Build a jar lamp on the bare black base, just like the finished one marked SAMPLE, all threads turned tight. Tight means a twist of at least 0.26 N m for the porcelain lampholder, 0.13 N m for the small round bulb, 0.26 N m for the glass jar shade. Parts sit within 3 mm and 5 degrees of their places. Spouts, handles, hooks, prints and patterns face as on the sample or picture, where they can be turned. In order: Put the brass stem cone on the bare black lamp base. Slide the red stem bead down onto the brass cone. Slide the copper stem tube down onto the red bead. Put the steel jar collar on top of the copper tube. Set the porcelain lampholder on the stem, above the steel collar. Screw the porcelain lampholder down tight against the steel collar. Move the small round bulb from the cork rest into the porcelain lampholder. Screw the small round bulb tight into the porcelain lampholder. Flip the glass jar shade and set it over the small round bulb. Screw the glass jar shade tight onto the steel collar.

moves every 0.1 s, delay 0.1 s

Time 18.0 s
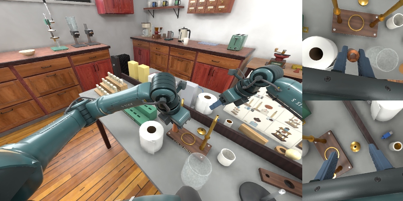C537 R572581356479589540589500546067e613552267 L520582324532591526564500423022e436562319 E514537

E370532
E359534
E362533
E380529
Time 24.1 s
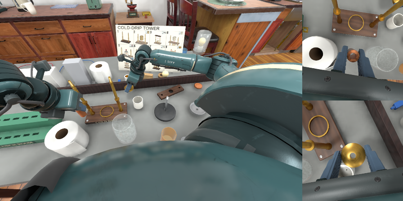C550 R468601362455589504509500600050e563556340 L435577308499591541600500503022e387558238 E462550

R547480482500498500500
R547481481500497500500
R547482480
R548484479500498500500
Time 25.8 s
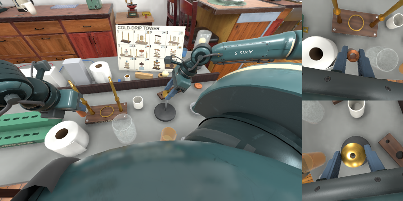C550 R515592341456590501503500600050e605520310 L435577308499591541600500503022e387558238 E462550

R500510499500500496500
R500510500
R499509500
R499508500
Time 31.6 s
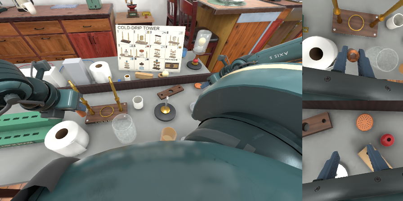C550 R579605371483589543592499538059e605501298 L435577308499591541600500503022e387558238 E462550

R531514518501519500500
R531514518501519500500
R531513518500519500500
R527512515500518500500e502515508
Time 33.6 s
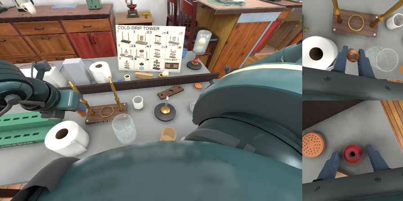C550 R600628385502588547600500496059e603519314 L435577308499591541600500503022e387558238 E462550

R500500500500500500500
hold
hold
hold
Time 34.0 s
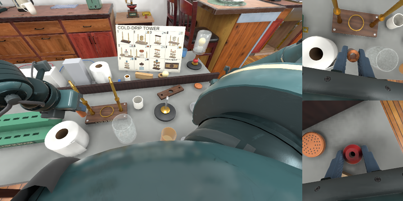C550 R600628385502588547600500496038e603519314 L435577308499591541600500503022e387558238 E462550

R500500500500500500496
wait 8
R500487497
R498473493500499500500
R489461487500494500500
R479459482500488500500
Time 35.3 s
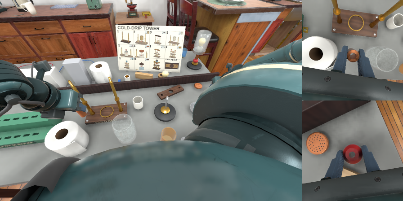C550 R599621383502588547600500497038e603515312 L435577308499591541600500503022e387558238 E462550

R472463481500483500500
R468470481500480501500
R464477481499479501500
R463481481499479500500
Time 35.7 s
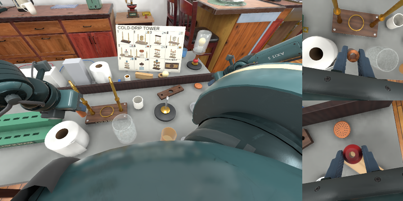C550 R588606376491588546598500521038e603501303 L435577308499591541600500503022e387558238 E462550

R460483481500479500500
R460484481500479500500e507500482
R460486481500480500500
R460486481500480500500
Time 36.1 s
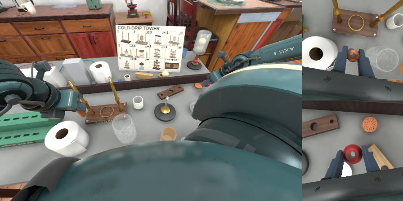C550 R572599368478588541587499548038e605498296 L435577308499591541600500503022e387558238 E462550

R459486481500480500500
R460486481499479500500
R460487481499479500500
R460488480500480501500
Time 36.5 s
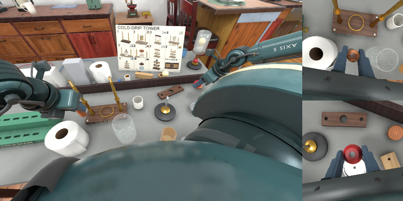C550 R555593360467589533570499572038e607499292 L435577308499591541600500503022e387558238 E462550

R460490480500480501500
R460492480500480500500
R459495480499480500500e501514514
R459498479499480500500e500517518
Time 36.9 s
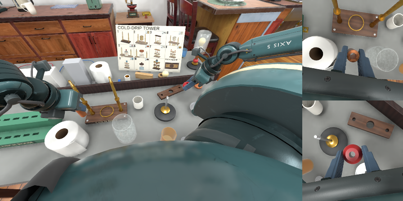C550 R538589352459589522546499589038e607501294 L435577308499591541600500503022e387558238 E462550

R459500480500480500500e499519522
R461502480500480500500
R466503483500483500500
R473504487500487500500
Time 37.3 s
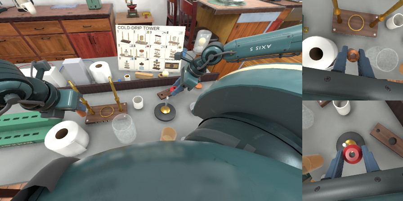C550 R522589343455589509519499598038e607509303 L435577308499591541600500503022e387558238 E462550

R485503493500492501500
R495501497
hold
R500500500
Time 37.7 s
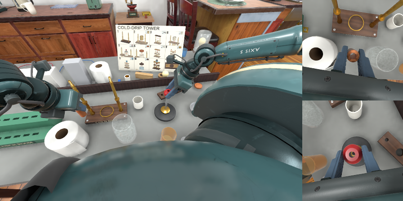C550 R516590341453588505510499600038e605514308 L435577308499591541600500503022e387558238 E462550

hold
R500504500500500498500
R500508500499500496500
R500511501499501495500
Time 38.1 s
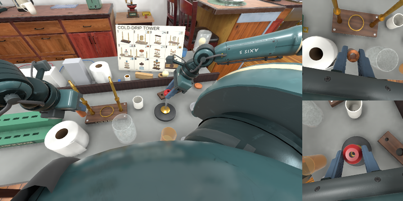C550 R516591341455589505510499600038e605514309 L435577308499591541600500503022e387558238 E462550

R500511501500501496500
R499510500
R499509499
R499508500
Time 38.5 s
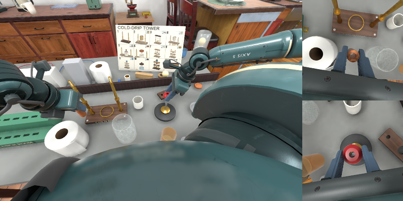C550 R516595341459591505510499599038e604517312 L435577308499591541600500503022e387558238 E462550

R499507500
R500507500500499503500
R500506500500499506500
R500504500500500505500
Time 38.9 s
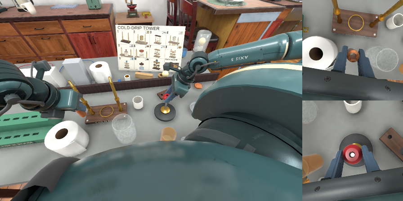C550 R516598341457590504510500600038e603518313 L435577308499591541600500503022e387558238 E462550

hold
hold
hold
R500510500501500500500
R500522500
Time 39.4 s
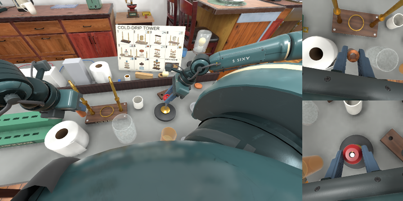C550 R516599341454589505510500600038e604517312 L435577308499591541600500503022e387558238 E462550

R500532500501501500500
R500535500
R500531500
R501525500
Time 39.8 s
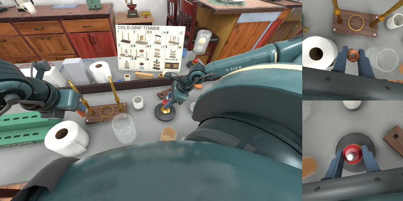C550 R516610341454589506511499599038e602523316 L435577308499591541600500503022e387558238 E462550

R501518500
R500512500
R500506500
hold
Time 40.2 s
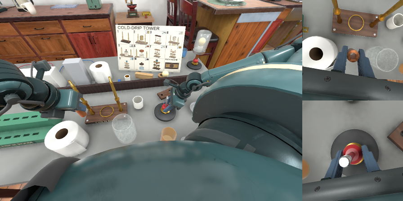C550 R516618341454588506510499599038e601527318 L435577308499591541600500503022e387558238 E462550

hold
R501503500
R501501500500500500518
hold
hold
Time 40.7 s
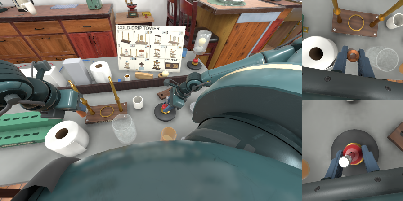C550 R516618341454588506511499599040e601527318 L435577308499591541600500503022e387558238 E462550

hold
R501497500
R504489499
R507478499
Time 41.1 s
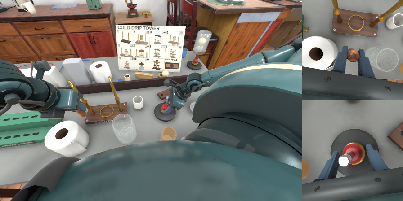C550 R516618341454588506511499599056e601527318 L435577308499591541600500503022e387558238 E462550

R511466498
R514458498
R517455497499500499500e510463470
R521458498499500499540e509468466
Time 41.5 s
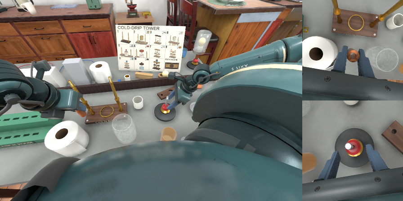C550 R520606340454588507511498599056e603515312 L435577308499591541600500503022e387558238 E462550

R530481500499501497540
R538508502499503495540
R540527503499504493540
R537535504498504493533
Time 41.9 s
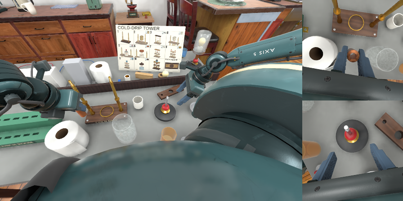C550 R532597340458590507513499599077e606504301 L435577308499591541600500503022e387558239 E462550

R534539504498503493500
R530538503498503494500
R523531502499503495500
R516522502499502496500
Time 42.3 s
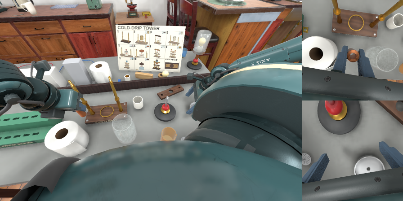C550 R546612341467594506518500598110e605506304 L435577308499591541600500503022e387558238 E462550

R508511501
hold
R501500500500501499500
R500500500
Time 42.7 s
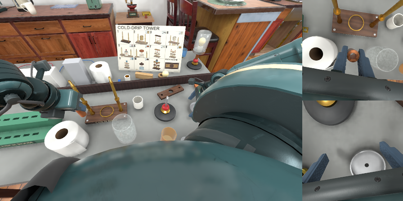C550 R551618342470595506519500598110e604508307 L435577308499591541600500503022e387558238 E462550

R500500500500500500500
hold
hold
B499499500
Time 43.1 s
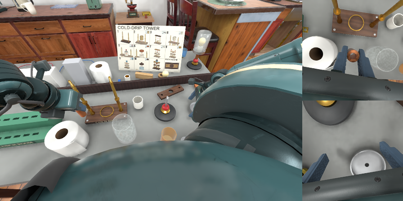C550 R551618342470595506520500598110e604508307 L435577308499591541600500503022e387558238 E462550

B497495500
B494487499
B490478499
B487473499
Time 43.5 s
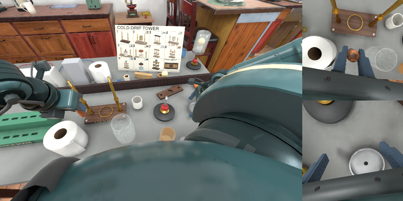C550 R551618342470595506520500598110e605508307 L435577308499591541600499503022e388558239 E462550

B487473499
B489478499
B493487499
hold
